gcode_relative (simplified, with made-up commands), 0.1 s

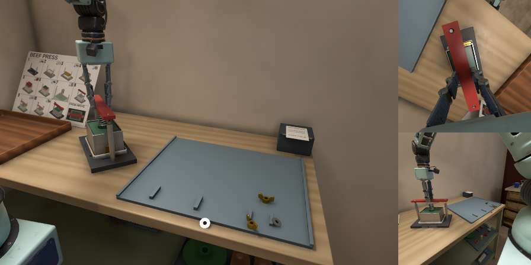R 558 74 186, 0 1 -100, -66 75 0, 33. Base. Camera -173 -371 440, 90 15 -40, 18 -98 5

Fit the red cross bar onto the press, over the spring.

G91 G1 X0.1 Y0.0 Z-5.9 A0.0 B0.0 C0.0 S25.5
